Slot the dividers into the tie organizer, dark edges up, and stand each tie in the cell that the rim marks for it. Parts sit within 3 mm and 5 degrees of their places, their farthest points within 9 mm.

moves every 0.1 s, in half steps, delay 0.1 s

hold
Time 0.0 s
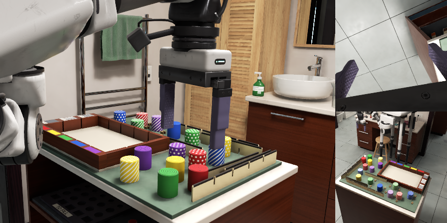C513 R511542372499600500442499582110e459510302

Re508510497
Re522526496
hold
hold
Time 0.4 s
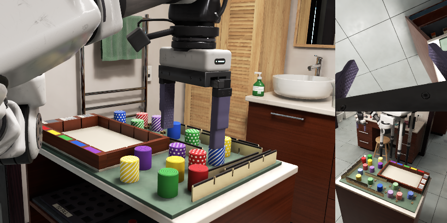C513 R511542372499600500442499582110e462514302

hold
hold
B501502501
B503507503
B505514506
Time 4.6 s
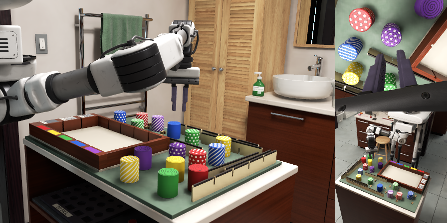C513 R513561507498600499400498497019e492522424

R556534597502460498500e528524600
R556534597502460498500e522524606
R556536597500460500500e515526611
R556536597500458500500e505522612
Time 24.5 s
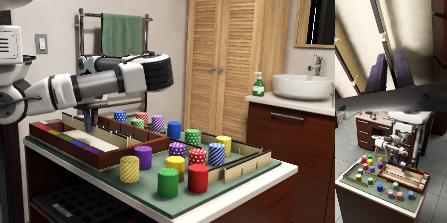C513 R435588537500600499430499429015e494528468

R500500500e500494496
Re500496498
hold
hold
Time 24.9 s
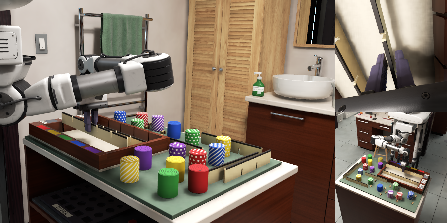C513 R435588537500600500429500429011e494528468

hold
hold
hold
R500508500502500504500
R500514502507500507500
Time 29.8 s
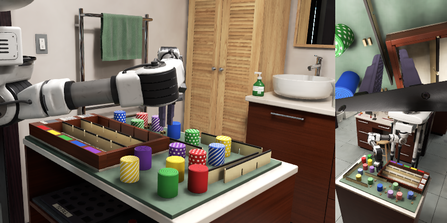C513 R506581531499600500432499427027e497534441

R534540497e502516498
R512524501
hold
hold
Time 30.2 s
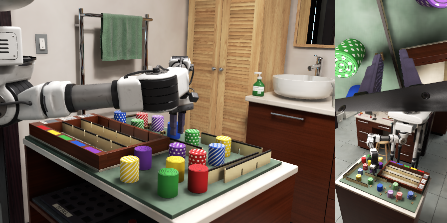C513 R511587531499600500432499427027e497536441

R498512500
R498528500
R498544500
R500550500
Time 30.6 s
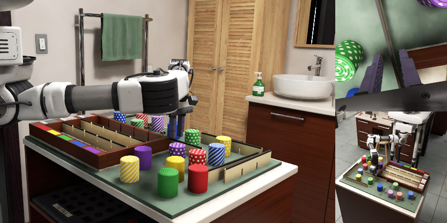C513 R510592531499600500432499427027e497539441

R500542500
R500530500
R500514500
hold
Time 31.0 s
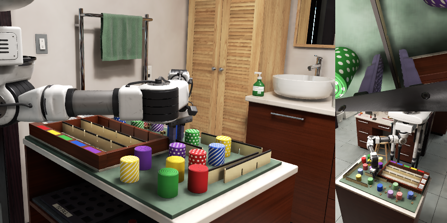C513 R510598531499600500432499427027e498543441

hold
R500500500502500500474
Re500494498
hold
hold
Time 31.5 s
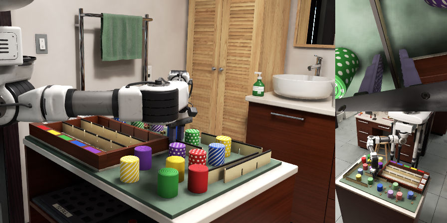C513 R510598531499600501432500427026e498542440

hold
hold
R500496500
R500478500
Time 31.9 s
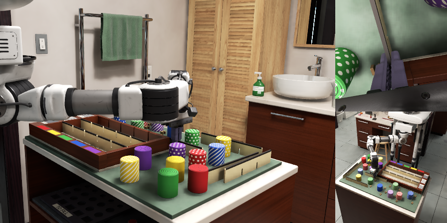C513 R510598531499600501432500427004e498542440

R498454500
R494424499500506500500
R488404499500512500500e494444501
R478404496498522500500
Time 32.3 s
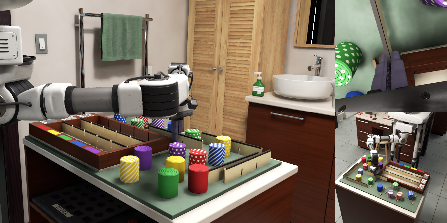C513 R509587530499600501430500429004e497535440

R467418495498530500500
R461446494500536500500
R461472492500538500500
R459490494500540502500e495480488
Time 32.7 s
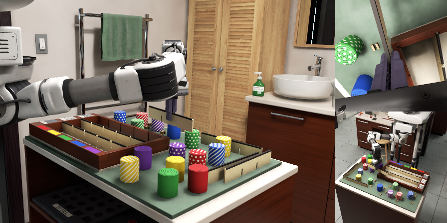C513 R503572529500600501416500446004e496528439

R459496494500540502500
R459500492500538500500
R459500492500538500500
R459500494500540500500
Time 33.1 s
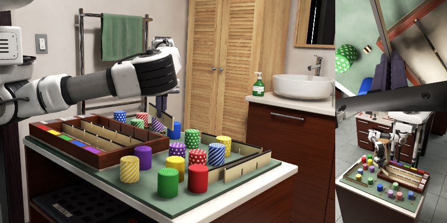C513 R494572527500600501404500471004e495525437

R459500494500540502500
R459500494500538502500e495484492
R459500492500538500500e493478495
R459500492500540500500e493480493
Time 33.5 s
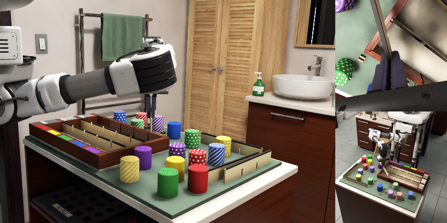C513 R486572526499600501400499499004e494521435

R459500494500540500500e494482497
R459500494500538502500e494482497
R459500494500538502500e492478501
R459500492500540500500
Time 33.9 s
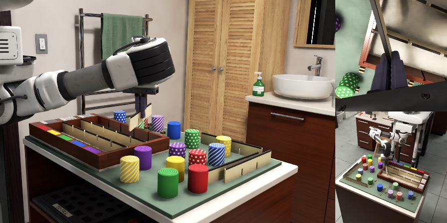C513 R477572524499600500404499527004e492517435

R459500492500540500500
R459502494500538500500e504510504
R459508494500538502500e507518505
R461524494500538502500e505512506
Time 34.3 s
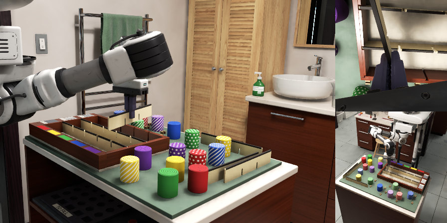C513 R469572523500600500415500553004e492517435

R463538494500536500500
R474548497500524500500
R486550497500512500500
R496532498
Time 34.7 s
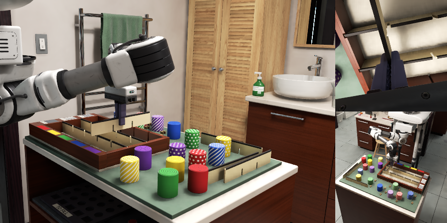C513 R462580521499600500428500569004e493519436

R500512500500502500500
R500500500
hold
R500500500
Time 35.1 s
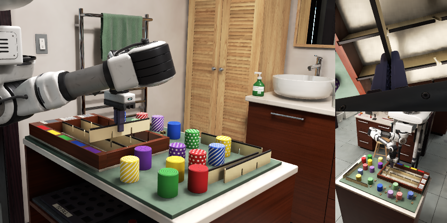C513 R462583521499600500429500571004e493520436

R500506498
R500514498498500502500
R500516498
R500512500498500502500
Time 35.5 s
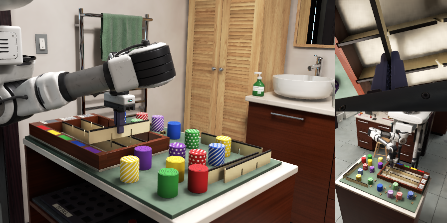C513 R462585521498600499429499571004e494521436

R500506502
R502504504
R502504502500500500500
R502506500502500498500
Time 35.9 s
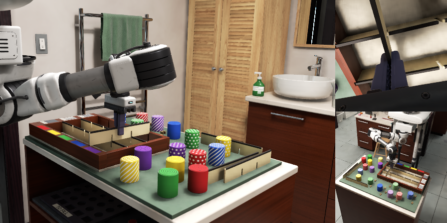C513 R462586521498600499429499571004e494522437

R500512500e500500498
R498518498
R498528498
R500534500
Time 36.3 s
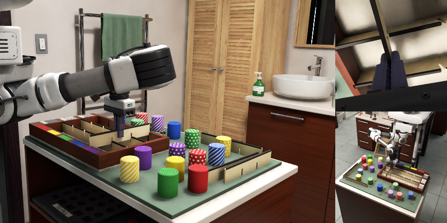C513 R462589521499600500429500571004e494523437

R500538500
R500538500e504514502
R500534500e503510506
R500526500
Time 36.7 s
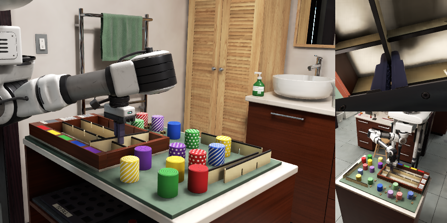C513 R462596521500600500429500571004e495525437

hold
R500508500
hold
hold
R500500500500500500500
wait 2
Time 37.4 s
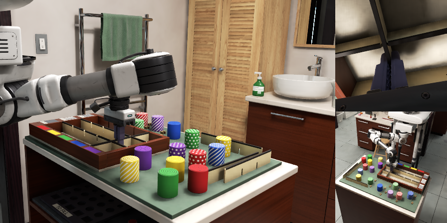C513 R462597521500600500429499571004e495526437

hold
R500502502500500500519
hold
hold
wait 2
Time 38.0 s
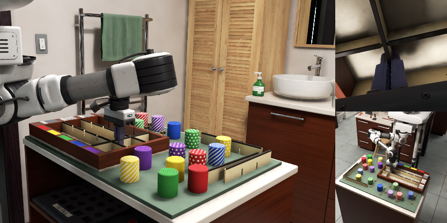C513 R462597521500600500429500571017e495526438

R500500500
R500490498
R500472498
R504448500500502500497
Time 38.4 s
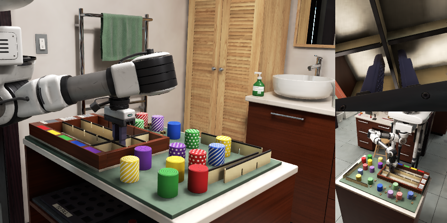C513 R462595521500600500429499571023e495525437

R514418503500506500500e489464489
R531408507500514500500e485456489
R555424511498526500500e487462493
R576454515498536500500e492476499
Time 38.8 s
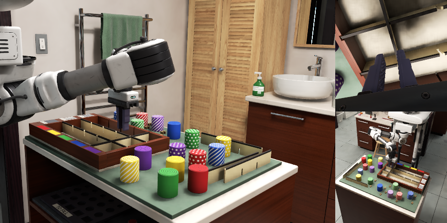C513 R468578523500600500437500577020e492517435

R586480516500540500500e498492500
R586496516500540500500e500500502
R584500516500540500500e501500508
R584500516500542500500e501500512
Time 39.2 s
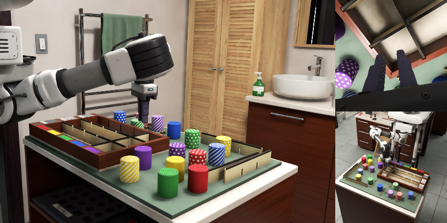C513 R486575526499600500461500592020e492516436

R586500516500542500500e504502516
R586502516500540498500e504502520
R584502516500540498500e504504524
R584500518502540498500e505506526
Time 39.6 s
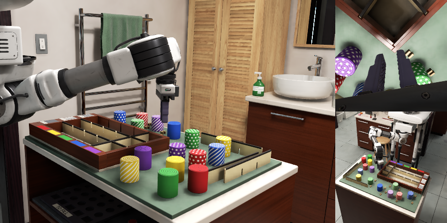C513 R503575530499600500490500599020e493517440

R584500516502540500500e505508530
R584500516500540500500e503506536
R584500516500540498500e504506540
R584500518500540498500e502508544
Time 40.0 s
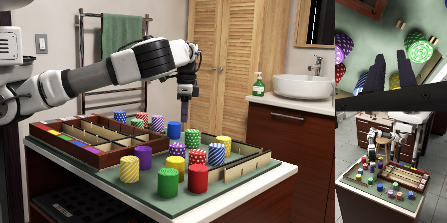C513 R521575534499600501519500598020e494518447

R584500516500540498500e503512548
R584502516500540500500e501516554
R586502518500540500500e498518560
R584512518500540498500e497524569
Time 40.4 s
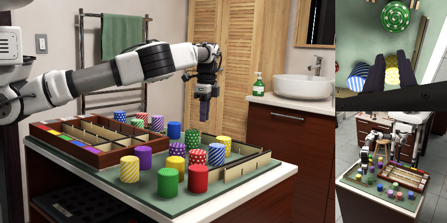C513 R539575538499600501546500589020e494522459

R582528518500540498500e493532575
R572544515500534498500
R547552509502522498500
R522548504502510498500
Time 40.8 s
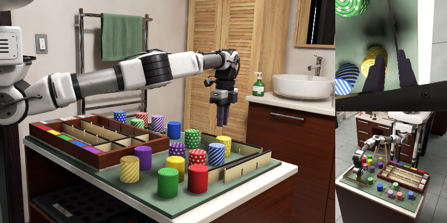C513 R553583541499600501566500575020e493529473

R508528501
hold
hold
hold
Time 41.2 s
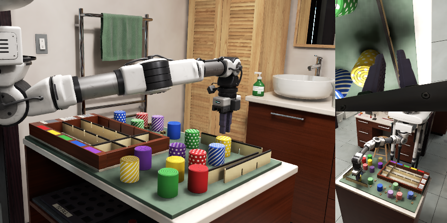C513 R554586541500600502567499574020e493531473

R500512500
R500526500
R500544500
R500550500
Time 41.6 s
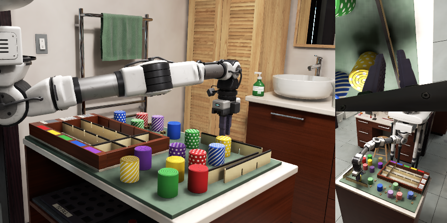C513 R554591541500600502567499574020e494534472

R498544500
R500530500
R500514500
R500506500
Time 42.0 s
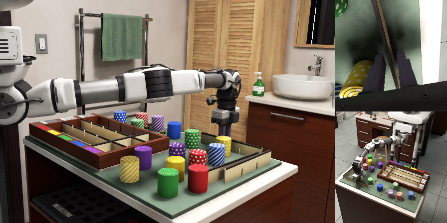C513 R554598541500600502567499574020e494537472

hold
R500500500500502500481
hold
hold
hold
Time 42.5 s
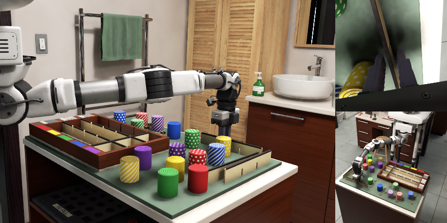C513 R554598541500600502567499574020e494537472

hold
hold
R500496500
R500476500
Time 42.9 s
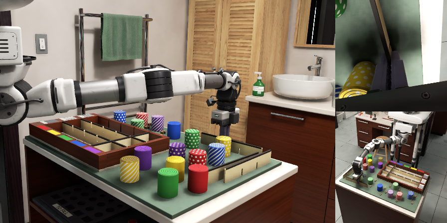C513 R554598541500600502567499574004e494537472

R498452498500498500500
R490422499500494500500e496456496
R476406498500490500500e494440484
R447414497498478500500
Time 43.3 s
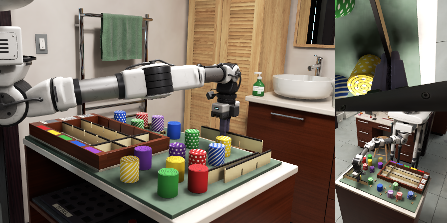C513 R552586541500600502565499576004e493529470

R419442496498468500500
R405470495500462502500
R401490494500460502500
R399498494500460502500e501482446
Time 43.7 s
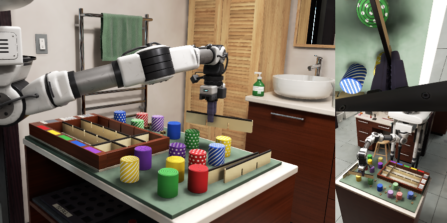C513 R536576540500600501547499588004e494521457

R399502496500460502500e498480456
R399500496500460502500e497482464
R399502496500460502500e497488470
R399502496500460502500e498492476
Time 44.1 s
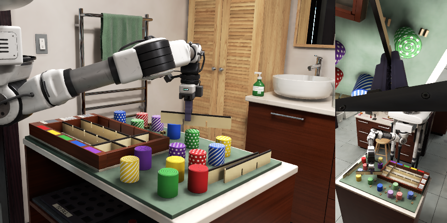C513 R515576538500600501520499598004e493517449

R401500496500458500500e496490480
R399500496500460500500
R399500496500460500500
R401500496498460502500
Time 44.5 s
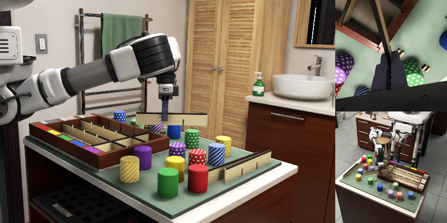C513 R494576536500600501491499600004e493516445

R401500496498460502500e506516503
R399500496500460502500e511532509
R401502496500460500500e508522515
R401502496500460500500e502506522
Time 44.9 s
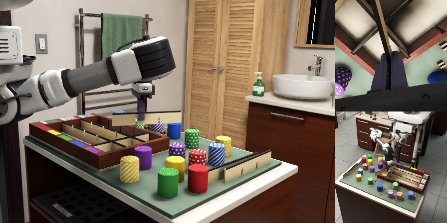C513 R474576535499600500463499593004e494520447

R401502496500460500500e499500528
R401508496500460502500e499502532
R405518495498462502500
R427530497498470502500
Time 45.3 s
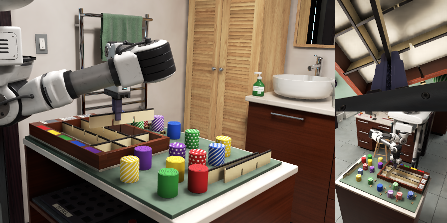C513 R453578533500600500438500578004e494520453

R454536498500482502500
R480524498
R494508499500498500500
hold
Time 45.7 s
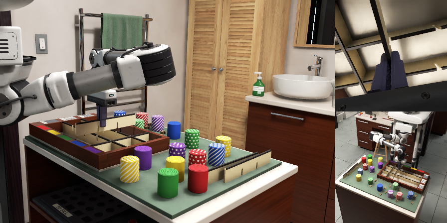C513 R445583533499600500429499571004e494522457

hold
R500508500
R500514498498500502500
R500516500
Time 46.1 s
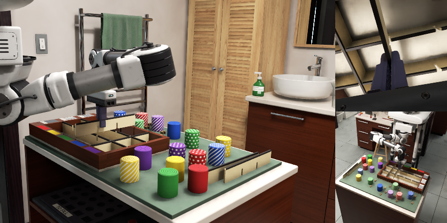C513 R445584533499600499429500571004e495523457

R500512502498500502500
R502506502
R502504502
R502504502500500500500
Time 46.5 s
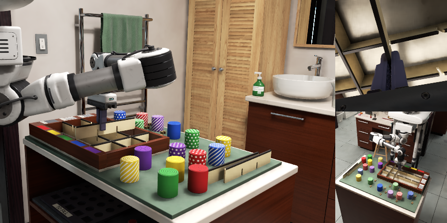C513 R445586533498600498429500571004e495524457

R502508502502500498500
R500512500
R500518498
R498528498
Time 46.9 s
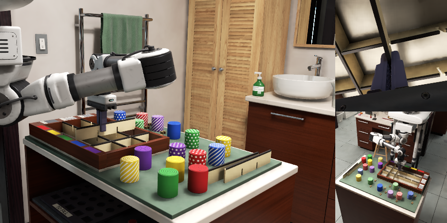C513 R445588533499600499429500571004e495525457

R500534500500500500500e502510502
R500538500e502512504
R500536500e502512504
R500530500
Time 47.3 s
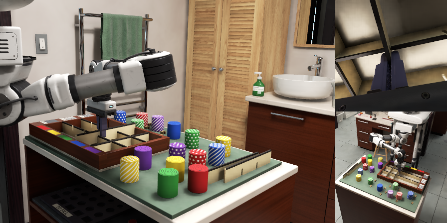C513 R445594533500600500429500571004e495527458

R500520500
R500512500
hold
hold
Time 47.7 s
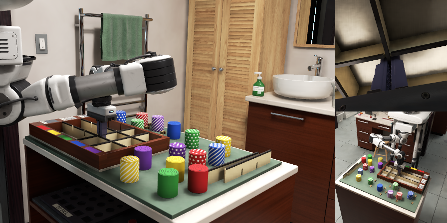C513 R445597533499600500429500571004e496528458

R500500500
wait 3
R500502500500500500519
hold
hold
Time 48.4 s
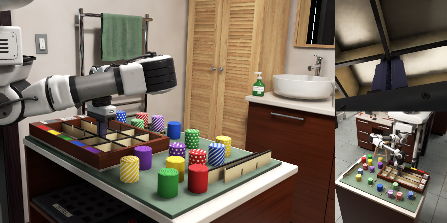C513 R445597533499600500429500571004e496528458

hold
hold
hold
R500492500
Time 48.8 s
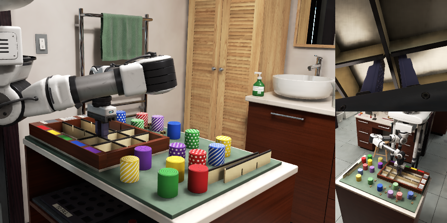C513 R445597533499600500429500571023e496528458

R500474500
R504452496500500500504
R517424486
R536416472e495464446
